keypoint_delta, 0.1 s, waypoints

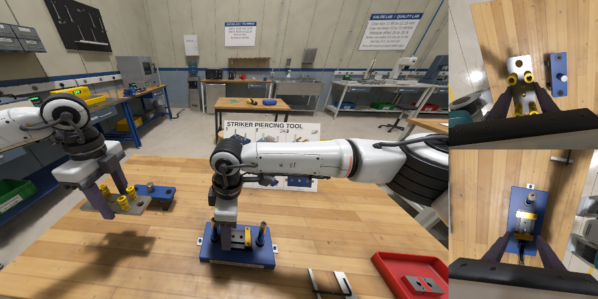R 9 426 253, 1 100 0, -9 0 -100, 70. L -295 341 279, 0 100 0, 8 0 100, 58. Base. Camera 499, 0 51 86, 100 0 0

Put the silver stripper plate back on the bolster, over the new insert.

R530450490486500500514500500 L530500500499500490501500510 B500500499
